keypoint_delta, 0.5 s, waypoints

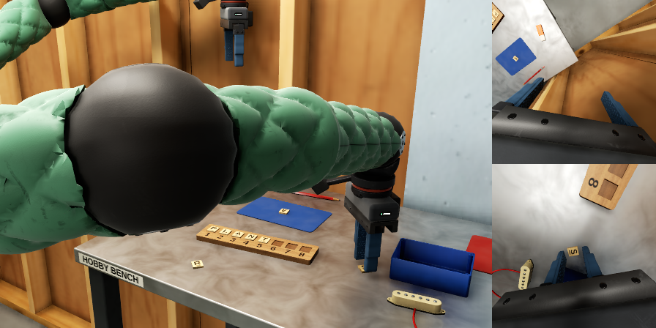R 203 413 731, 0 100 0, -16 0 99, 32. L -30 135 1227, 0 100 0, -22 0 97, 110. Camera 434, 0 32 95, 100 0 0

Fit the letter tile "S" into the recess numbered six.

R500507498499500501501500501 L500500500500500500500500500
